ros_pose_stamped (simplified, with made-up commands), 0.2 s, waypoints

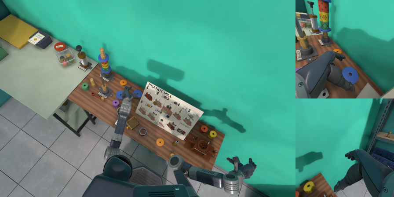R 472 -338 263, 58 10 -81, 42 -88 19, 96, tips 15 -12 123, 21 106 124, 4 106 125, -13 107 122, -28 104 102. L 599 444 60, 68 -26 -68, -35 -94 0, 96, tips 15 9 124, 24 -101 126, 6 -103 126, -10 -41 66, -22 -39 59. Base. Camera 78 141 1245, 41 14 -90, 50 -86 9
right_pose: {position: {x: 0.4722, y: -0.3381, z: 0.2629}, orientation: {x: 0.921, y: 0.239, z: 0.307, w: 0.025}}
right_gripper: {position: 0.0960}
right_thumb: {thumb_x: 0.0149, thumb_y: -0.0120, thumb_z: 0.1231}
right_index: {index_x: 0.0211, index_y: 0.1056, index_z: 0.1242}
right_middle: {middle_x: 0.0039, middle_y: 0.1063, middle_z: 0.1253}
right_ring: {ring_x: -0.0125, ring_y: 0.1067, ring_z: 0.1216}
right_little: {little_x: -0.0281, little_y: 0.1044, little_z: 0.1022}
left_pose: {position: {x: 0.5990, y: 0.4437, z: 0.0601}, orientation: {x: 0.902, y: -0.165, z: 0.391, w: 0.071}}
left_gripper: {position: 0.0960}
left_thumb: {thumb_x: 0.0146, thumb_y: 0.0090, thumb_z: 0.1239}
left_index: {index_x: 0.0237, index_y: -0.1012, index_z: 0.1258}
left_middle: {middle_x: 0.0060, middle_y: -0.1031, middle_z: 0.1257}
left_ring: {ring_x: -0.0100, ring_y: -0.0407, ring_z: 0.0657}
left_little: {little_x: -0.0217, little_y: -0.0394, little_z: 0.0595}
base: {forward: 0.0000, left: 0.0000, turn_left: 0.000}

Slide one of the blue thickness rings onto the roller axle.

right_pose: {position: {x: 0.4721, y: -0.3382, z: 0.2629}, orientation: {x: 0.921, y: 0.239, z: 0.308, w: 0.025}}
left_pose: {position: {x: 0.6158, y: 0.4376, z: 0.0439}, orientation: {x: 0.903, y: -0.161, z: 0.392, w: 0.070}}
left_thumb: {thumb_x: 0.0146, thumb_y: 0.0086, thumb_z: 0.1245}
left_index: {index_x: 0.0242, index_y: -0.1028, index_z: 0.1257}
left_middle: {middle_x: 0.0059, middle_y: -0.1034, middle_z: 0.1256}
left_ring: {ring_x: -0.0100, ring_y: -0.0404, ring_z: 0.0649}
left_little: {little_x: -0.0210, little_y: -0.0395, little_z: 0.0590}
base: {forward: -0.0001, left: 0.0001, turn_left: 0.000}
